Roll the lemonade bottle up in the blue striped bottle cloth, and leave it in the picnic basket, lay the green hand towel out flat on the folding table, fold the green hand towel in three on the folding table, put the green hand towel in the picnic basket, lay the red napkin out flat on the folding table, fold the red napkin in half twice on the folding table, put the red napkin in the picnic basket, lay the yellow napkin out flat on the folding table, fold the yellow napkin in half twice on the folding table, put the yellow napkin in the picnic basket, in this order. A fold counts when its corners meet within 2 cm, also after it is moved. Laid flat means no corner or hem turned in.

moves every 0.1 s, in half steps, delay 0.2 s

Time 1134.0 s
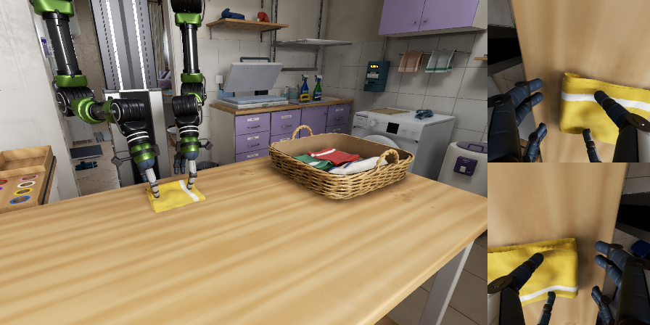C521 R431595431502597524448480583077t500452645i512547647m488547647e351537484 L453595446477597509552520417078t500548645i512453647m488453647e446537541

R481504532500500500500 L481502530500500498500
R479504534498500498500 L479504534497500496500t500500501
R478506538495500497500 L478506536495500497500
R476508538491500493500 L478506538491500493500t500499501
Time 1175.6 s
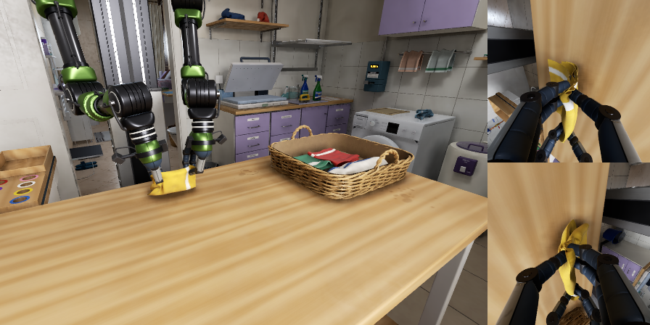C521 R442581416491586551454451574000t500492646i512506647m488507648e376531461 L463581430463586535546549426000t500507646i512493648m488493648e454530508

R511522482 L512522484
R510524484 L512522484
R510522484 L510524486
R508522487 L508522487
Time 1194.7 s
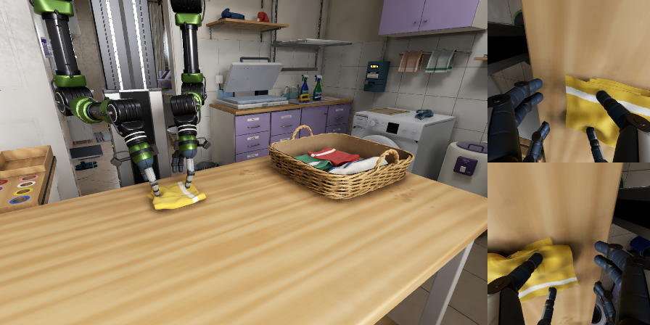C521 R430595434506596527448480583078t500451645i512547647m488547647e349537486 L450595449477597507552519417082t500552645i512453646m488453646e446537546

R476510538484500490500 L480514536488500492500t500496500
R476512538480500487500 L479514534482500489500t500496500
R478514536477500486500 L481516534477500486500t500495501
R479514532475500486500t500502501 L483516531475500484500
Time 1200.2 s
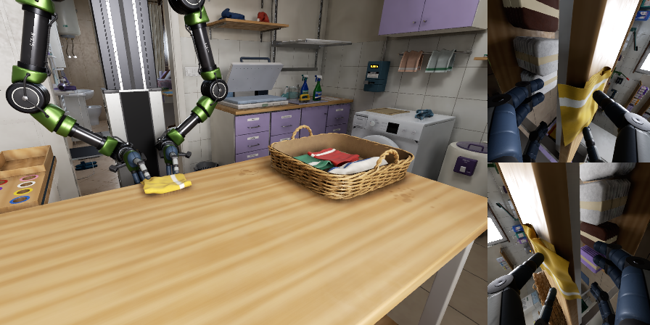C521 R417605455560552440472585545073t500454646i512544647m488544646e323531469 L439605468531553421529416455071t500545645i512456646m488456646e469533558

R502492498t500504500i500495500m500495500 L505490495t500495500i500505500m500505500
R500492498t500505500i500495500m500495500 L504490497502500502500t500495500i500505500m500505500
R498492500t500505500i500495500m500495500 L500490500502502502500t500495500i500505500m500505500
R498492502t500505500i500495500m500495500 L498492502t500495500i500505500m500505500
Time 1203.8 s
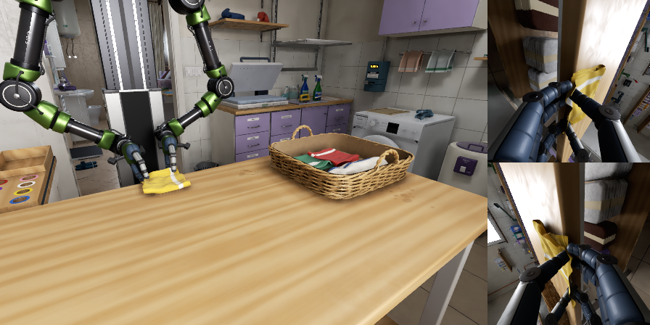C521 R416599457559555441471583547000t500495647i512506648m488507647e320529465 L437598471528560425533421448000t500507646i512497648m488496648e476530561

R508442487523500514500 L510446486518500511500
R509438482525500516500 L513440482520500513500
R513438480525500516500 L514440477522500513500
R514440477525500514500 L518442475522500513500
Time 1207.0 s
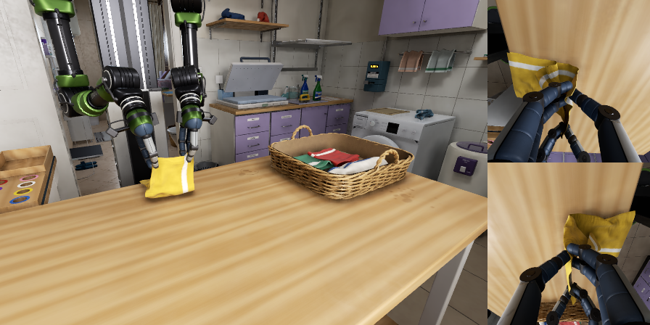C521 R440571418516598510447500585000t500495647i512506648m488506647e355537481 L462571431486599492553501415000t500507646i512497648m488496647e447537536

hold
L503502495
hold
R498498502
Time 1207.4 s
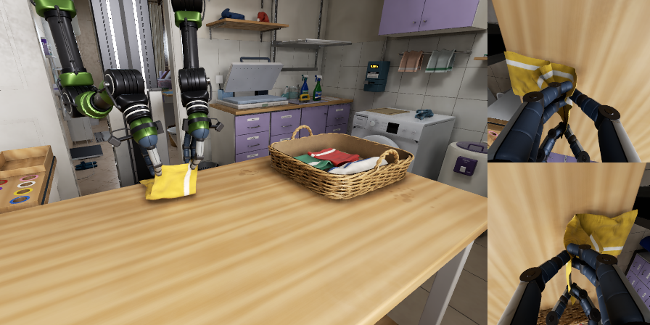C521 R444574412510597520448488584000t500495647i512506648m488506647e365535473 L465574426480598502552512416000t500507646i512497648m488496647e450535523

hold
hold
R510512484509500505500 L510512484509500505500
R517522471516500510500 L519524470516500510500
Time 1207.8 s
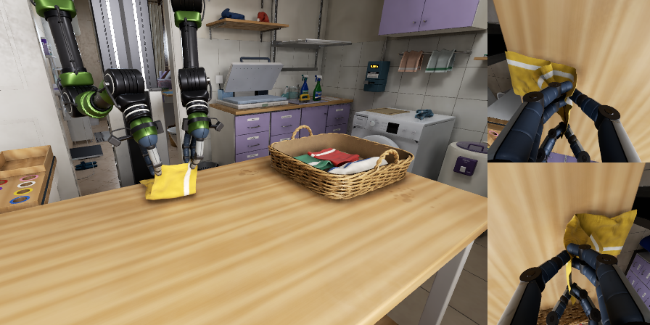C521 R444573413510598520448488584000t500495647i512506648m488506647e365535472 L465574426480598502552512416000t500507646i512497648m488496647e450535523

R525534457523500514500 L528534459523500514500
R529540453525500516500 L529540455525500516500
R529544455525500516500 L529544455525500516500
R525544457525500514500 L527546457525500514500
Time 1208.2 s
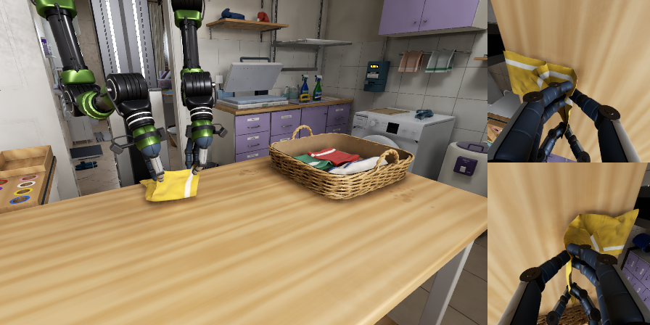C521 R446577408505596528448478583000t500495647i512506648m488506647e371534467 L468578422475596510551522417000t500507646i512497648m488496647e452533516

R524544460523500514500 L526546459522500513500
R524546462522500513500 L524546462520500513500
R524548462520500513500 L524548462520500513500
R520548464518500511500 L523548466518500511500
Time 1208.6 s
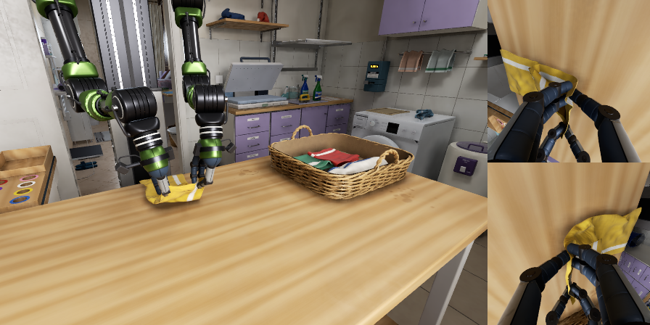C521 R451585401497591541451463579000t500495647i512506648m488506647e381528455 L472585415467592523549537421000t500507646i512497648m488496647e458527501

R514534475513500508500 L516536477513500508500
hold
L502506500
hold
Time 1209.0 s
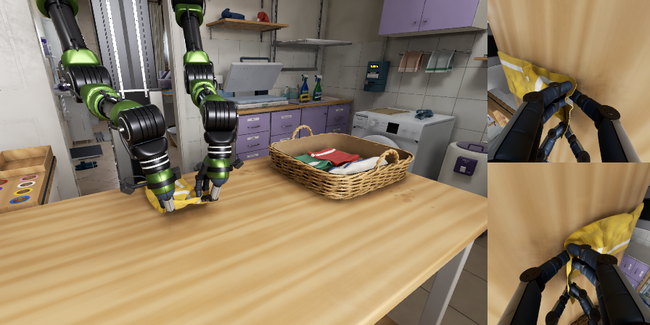C521 R454592396491586550453452574000t500495647i512506648m488506647e391519444 L475592409461587532546548425000t500507646i512497648m488496647e463517487

R496498503
hold
hold
Rt500518490i500486493m500487494 Lt500482491m500513494
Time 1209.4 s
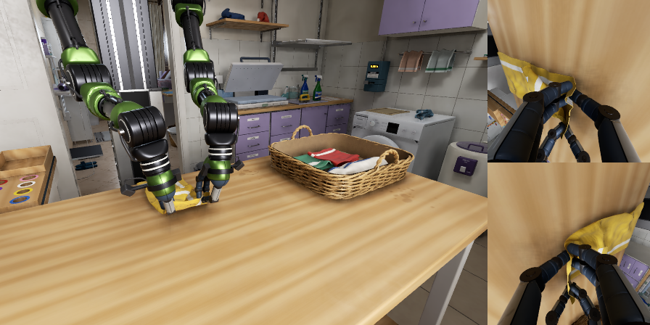C521 R454592396491586550453452574000t500495647i512506648m488506647e392518442 L475592409461586532546548425000t500507646i512497648m488496647e464516485

Rt500509494i500494496m500495496 Lt500491494i500505496m500505496
R498496502t500490498i500510499m500510499 L500496502t500509498i500488499m500489499
Rt500483499i500515499m500516499 Lt500519499i500482499m500478499
Rt500475500i500523500m500522500 Lt500523500i500476500m500476500
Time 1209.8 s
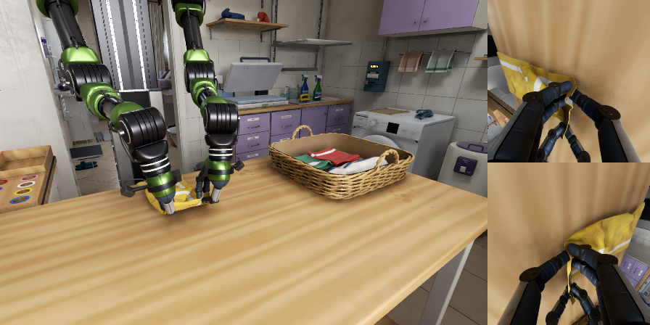C521 R454592395491586551453452574000t500495646i512506647m488506647e392517442 L476593409461586532546548425000t500507646i512497647m488496647e464516485

Rt500482500i500517500m500516500 Lt500516501m500483501
Rt500490500i500510500m500509500 L498498502
Rt500497500i500503500 Li500496500m500498500
hold
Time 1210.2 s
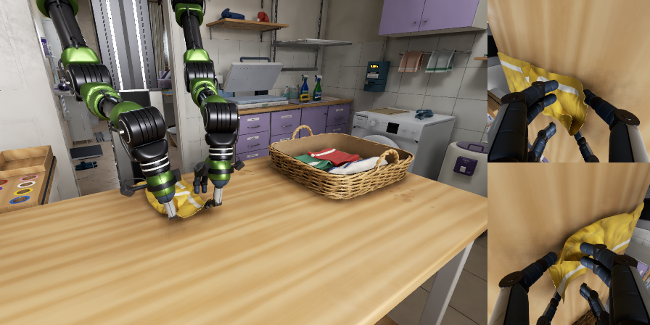C521 R454592396491586550453452574037t500472645i512527646m488526646e392518442 L476592409461586532546548425038t500528645i512474646m488473647e464516485

R500496502
L498496502
hold
R498496502
R498496502 L500496502
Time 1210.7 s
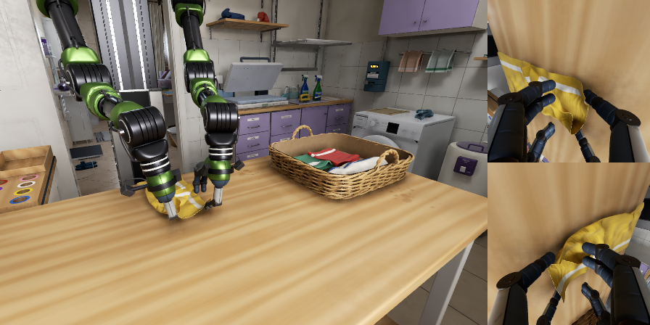C521 R454592396491586550453452574040t500471645i512528646m488528646e392517442 L476592409461586532546548425040t500529645i512472646m488472646e464516485

hold
R498496502 L500496502
R500496502 L498496502
L498494500
R500496502
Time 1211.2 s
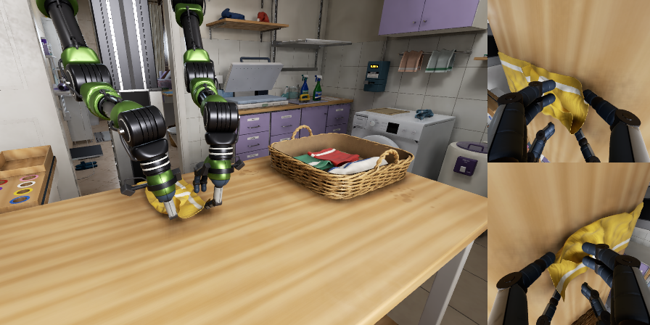C521 R454592396491586550453452574040t500471645i512528646m488528646e392517442 L476592409461586532546548425040t500529645i512472646m488472646e464516485

hold
R500494500 L500496500
R505496491496500499500 L507496491498500498500
R511496480493500497500 L513496482495500497500
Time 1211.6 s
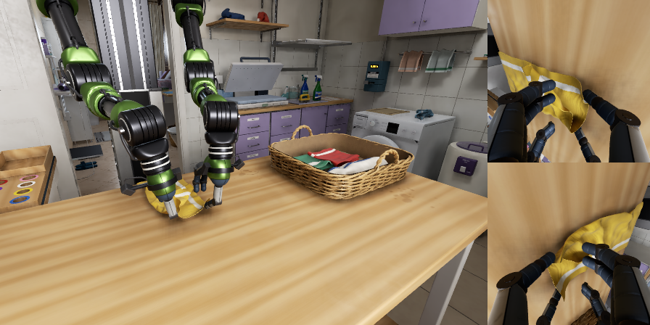C521 R454591395491586550453452574040t500471645i512528646m488528646e392517442 L476592409461586532546548425040t500529645i512472646m488472646e464516485

R516498473491500495500 L516496475491500495500
R516498473491500493500 L516498475491500493500
R513496480491500493500 L513498480489500494500
R510492486489500494500 L510494486489500494500
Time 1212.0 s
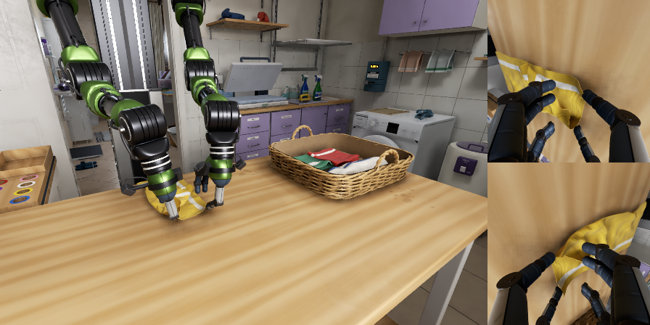C521 R456591393492587548453454575040t500471645i512528646m488528646e393516441 L477591406462587531546546424040t500529645i512472646m488472646e465514483

R505478493487500492500 L505480493487500492500
R502464498487500492500 L502464498486500490500
R500448500484500490500 L500448500486500490500
R497436505484500490500 L499436504484500490500
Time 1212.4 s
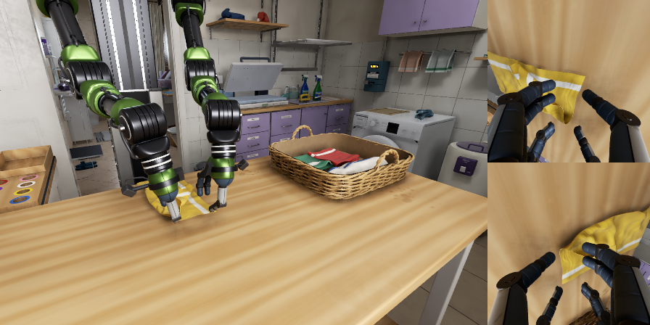C521 R458590390495590543451460578040t500471645i512528646m488528646e393516441 L479591403465590525548540422040t500529645i512472646m488472646e464515484

R490428516482500489500 L490428516482500491500
R483424529482500489500 L483424531480500489500
R470422550480500487500 L470422550480500487500
R460424565480500487500 L460422567480500487500
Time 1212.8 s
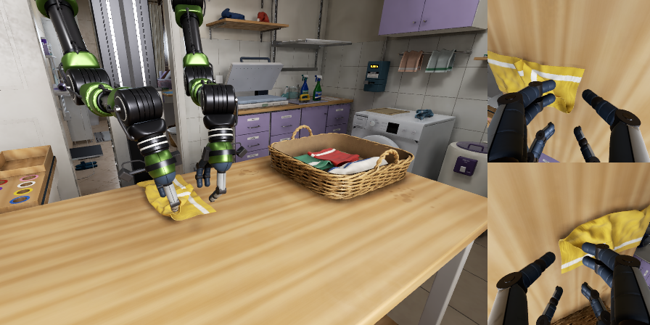C521 R458582389500594535450470581040t500471645i512528646m488528646e388522447 L479582403470594517550531419040t500529645i512472646m488472646e462520491

R452434577480500487500 L452432577480500487500
R450444579480500487500 L451444581480500487500
R451456581480500487500 L451456581480500487500
R449466581480500487500 L449466583480500487500
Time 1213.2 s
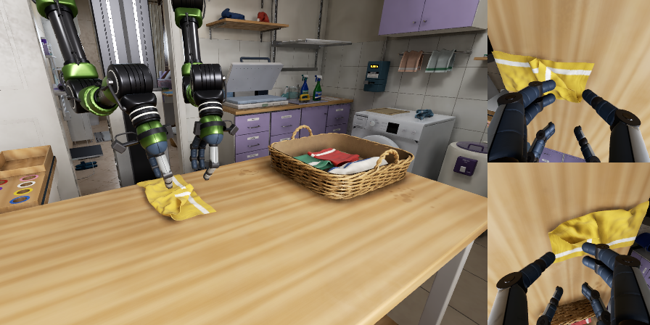C521 R453570398507597524448483584040t500471645i512528646m488528646e379530458 L474570411477597506552517416040t500529645i512472646m488472646e456529505

R447474586480500487500 L447474586480500487500
R447480586482500489500 L447480586482500489500
R458488566487500492500 L460486565487500492500
hold
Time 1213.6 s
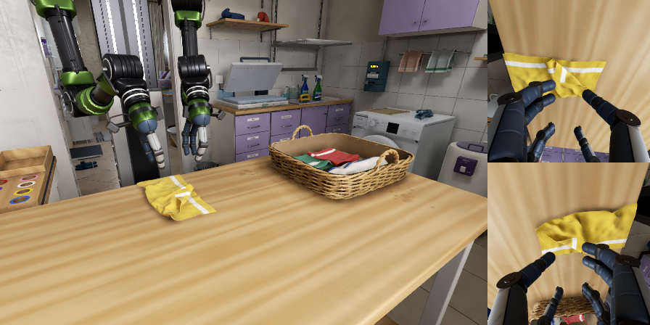C521 R445564410514598513447497585040t500471645i512528646m488528646e366535472 L467564424485599495552503415040t500529645i512472646m488472646e450535523

hold
hold
hold
R500498502
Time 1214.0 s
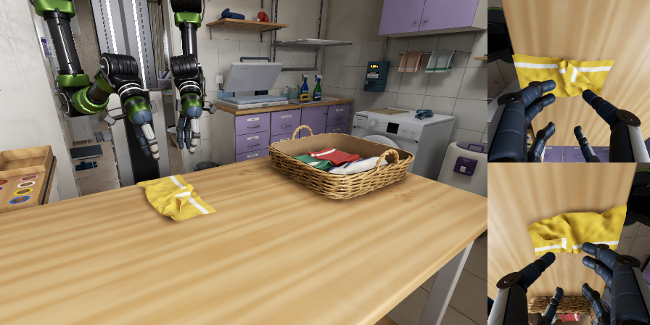C521 R440562418518598507447504585040t500471645i512528646m488528646e357537480 L462562432488599488553496415040t500529645i512472646m488472646e447536533

hold
L497498505
R497498505 L497498505
R499498504 L495500505
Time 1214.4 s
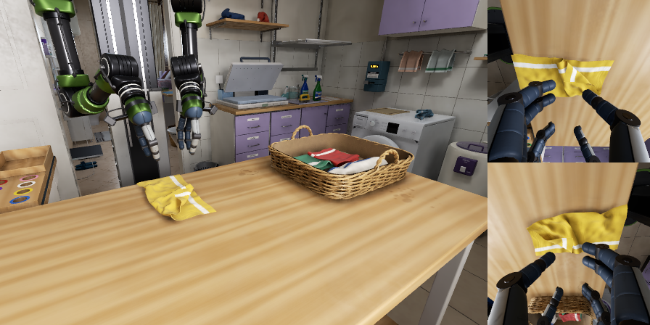C521 R440563418518598507447504585040t500471645i512528646m488528646e357537480 L462563431488599489553497415040t500529645i512472646m488472646e447536534

R499500504
hold
hold
hold
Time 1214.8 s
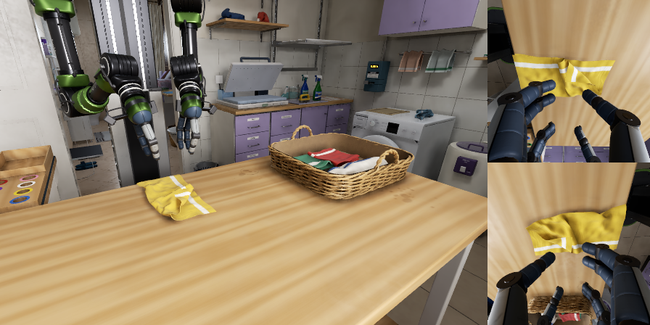C521 R440562418518598507447504585040t500471645i512528646m488528646e357537480 L461563432488599489552497415040t500529645i512472646m488472646e447536534

R485502517497500496500t500493500i500507500m500507500 L485502519495500497500t500507500i500493500m500493500
R471506531493500495500t500484500i500516500m500516500 L471506533493500495500t500515500i500485500m500484500
R459512545491500493500t500482500i500518500m500518500 L459512547491500493500t500518500i500482500m500482500
R454514550489500494500 L454514552489500494500m500486500
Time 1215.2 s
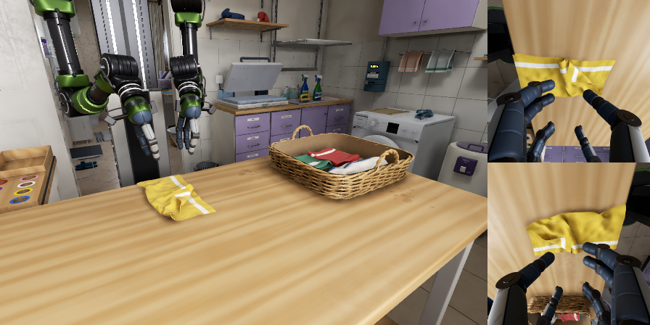C521 R439563419518598506447504585046t500468645i512531646m488531646e356537481 L461563433489599488552496415046t500532646i512469647m488470646e447537535

R456518552488500492500m500507500 L456518552487500494500
R460522549488500492500 L460522551487500494500
R463526547487500492500 L463526549489500494500
R467528548487500492500 L465528548488500492500i500499500
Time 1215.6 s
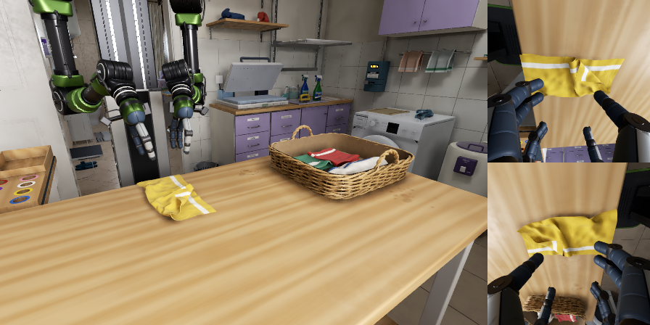C521 R433565427522598501448511584077t500452645i512546647m488546646e345536489 L454565440492598482552488416077t500548646i512454647m488454647e446537547

R467532548487500492500 L465532548487500492500
R470534550486500490500 L468536550484500490500
R470540550486500490500 L468540550484500490500
R471544547484500490500 L470544550484500490500
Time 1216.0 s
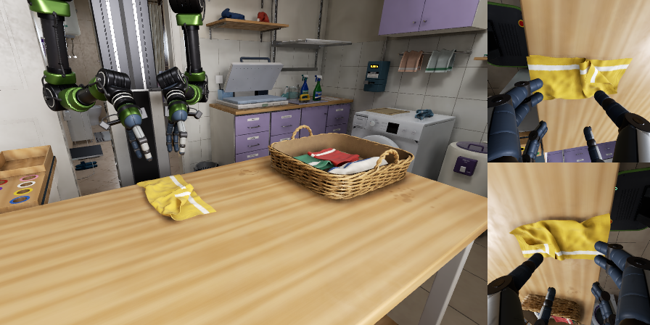C521 R428570434526596494449520583077t500452645i512547646m488547646e333534496 L449570447497597475552481417078t500548646i512453647m488453647e447535559

R473548543484500490500 L473548545485500492500
R476550536484498490500 L476550538485502492500
R479550534487498492500 L479550532487502492500
R483552529488498492500 L483550529488502492500
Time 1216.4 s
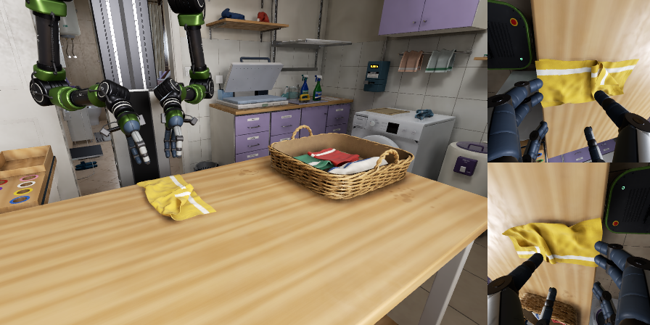C521 R423577441531594485450529582077t500452645i512547646m488547646e320530499 L444577455502594467551471419078t500548646i512453647m488453647e452532570

R486552525489500494500 L484550525489500494500
R487552522491500493500 L486552523489500494500
R489548518491500493500 L489550518491500493500
R492544513491500493500 L492546513491500495500
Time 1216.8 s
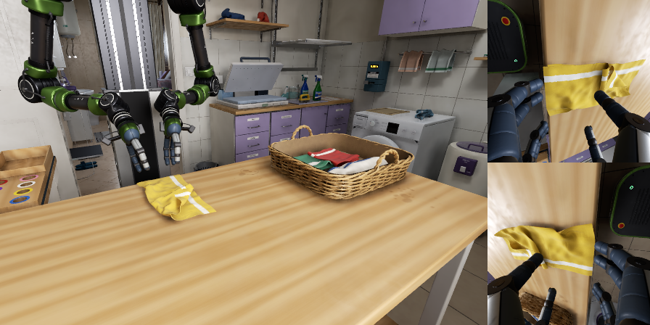C521 R421585445535591479451537579077t500452645i512547646m488547646e312527497 L441585459505592461549463421078t500548646i512453647m488453647e458530575

R495540509 L495542509493500497500
R497538507495500497500 L497538507495500497500
R499534504 L497534505
R498532502498500498500 L496530503498500498500
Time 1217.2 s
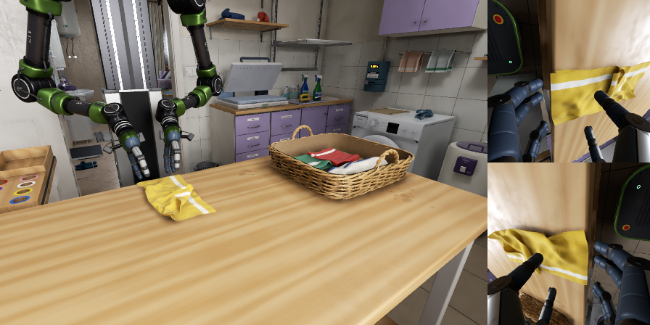C521 R419592447538589475452542577077t500452645i512547646m488547646e309526494 L440592461508590457548458423078t500548646i512453647m488453647e461529575

R498528502498500498500 L498528502498500498500
R500524500 L498524502
R500516500498500498500 L500516502
L500508500498500500500
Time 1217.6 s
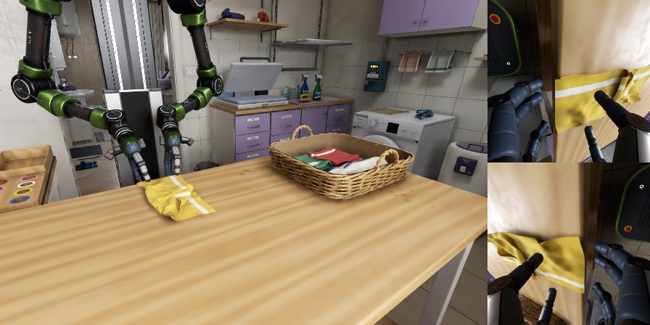C521 R419597447539589474453543577077t500452645i512547646m488547646e310526493 L440597461509589455548457423078t500548646i512453647m488453647e462530574

L500504500
hold
hold
hold
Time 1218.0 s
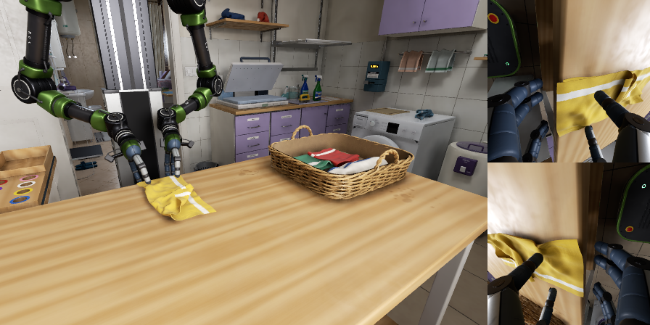C521 R419599447539588473453544576077t500452645i512547646m488547646e311526493 L440599461509589455548456424078t500548646i512453647m488453647e462530574

hold
hold
R500500500
R499502496 L502500498
L504500497
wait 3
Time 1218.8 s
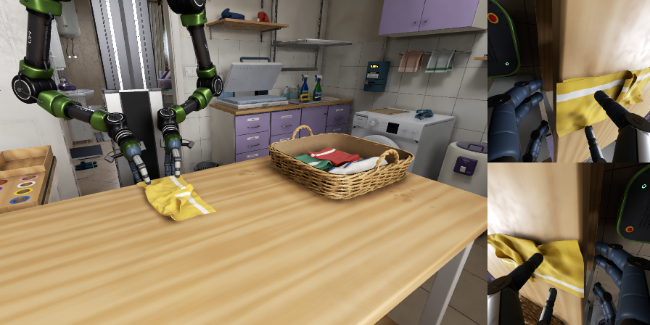C521 R419599447539588473453544576077t500452645i512547646m488547646e311527493 L440599461509589455548456424078t500548646i512453647m488453647e461530574

R502510502 L500508500
R502518502498500500500 L500514500498500498500
R500522500498500498500 L500518500
R500520500498500498500 L500518500498500498500
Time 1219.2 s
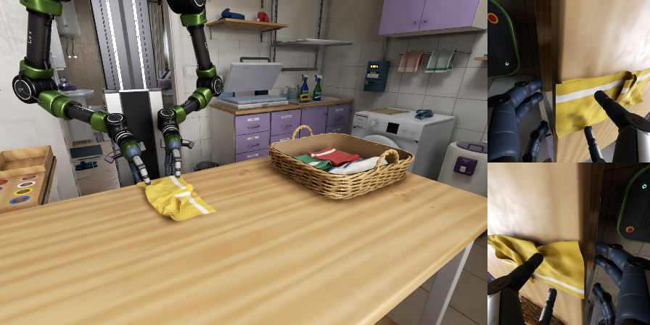C521 R419600446539588473453544576077t500452645i512547646m488547646e311527493 L440600461509589455548456424078t500548646i512453647m488453647e461530574

R500514500 L500514500
R500510500 L498512500
hold
hold
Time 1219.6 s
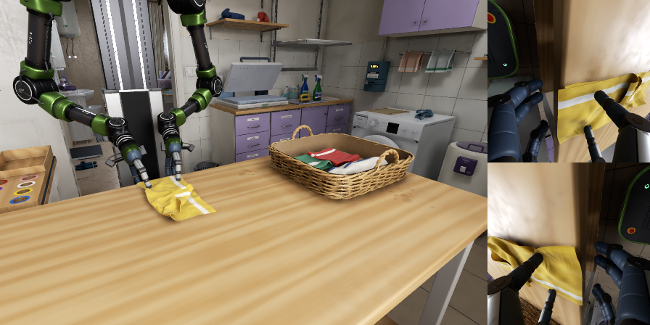C521 R419603446540587472453545576078t500452645i512547646m488547646e312527493 L440602461510588454547455424078t500548646i512453647m488453647e461530573

hold
hold
R498504502498500498500 L500502502498500498500
R498506502495500497500 L500506502495500497500
R498508502491500495500 L499508504493500495500
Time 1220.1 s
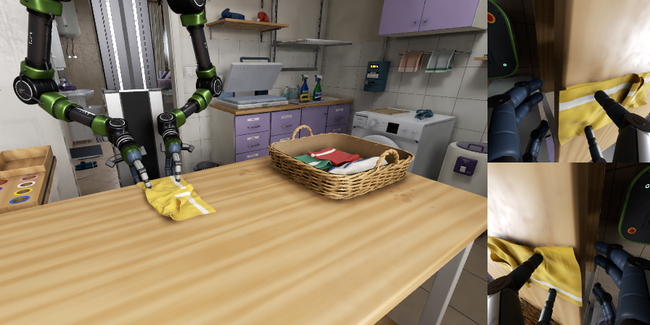C521 R419603446540587472453545576078t500452645i512547646m488547646e312527493 L440603461510588454547455424078t500549645i512453647m488453647e461530572

R497508505489500496500 L499508504491500493500t500499500
R497508505489500494500 L499508504489500494500
R497508505489500494500t500502501 L498508502488500492500t500498500
R499506504488500492500t500503501 L498508502487500492500t500497500
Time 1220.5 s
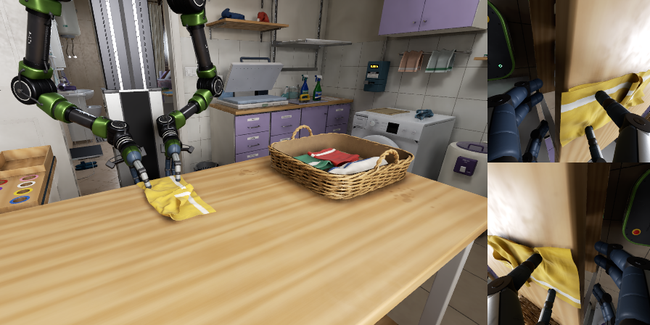C521 R419604447542585468454550574079t500450645i512547646m488547646e312527491 L440604461512586450546450426080t500550645i512453647m488453647e462530572

R499506504488500492500 L498506502488500492500
R499508504488500492500t500504500 L499506504489500494500
R499508504488500492500t500504500 L499506504489500494500t500496500
R499508504489500494500t500505500 L497506505487500494500
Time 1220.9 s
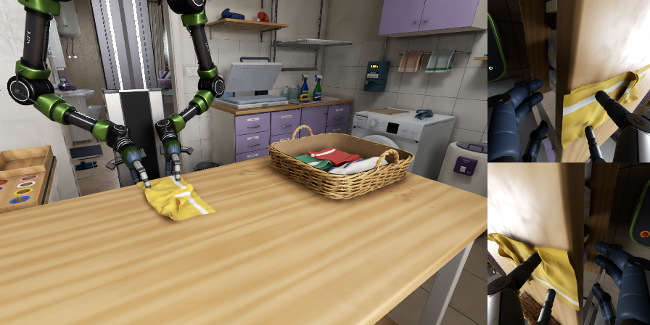C521 R419605447546581463457557570079t500450646i512547646m488547646e311527488 L440605461516581444543443430079t500550645i512453647m488453647e464531570

R497506505487500494500 L496508503487500492500
R497506505487500494500 L496508503488500492500
R496508503488500492500t500505500 L498508502488500492500t500497501
R498508502488500492500 L498506502489500494500t500496501
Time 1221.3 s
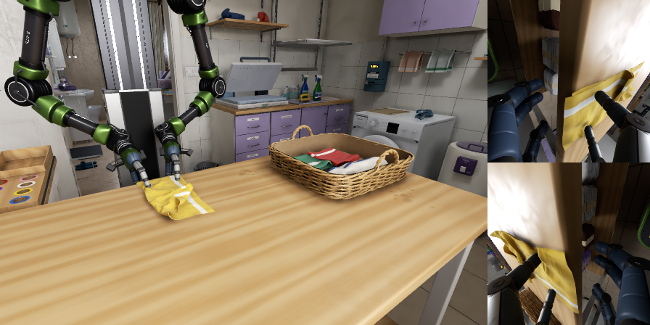C521 R419605448549576457459563566078t500451646i512547646m488547646e312528484 L440606462519576439541437434079t500549645i512453647m488453647e465531569

R498508502488500492500 L498506502489500494500
R497508505489500494500 L497506505489500494500
R497508505489500494500 L497508505488500492500
R497508505489500494500 L497508505488500492500t500496500
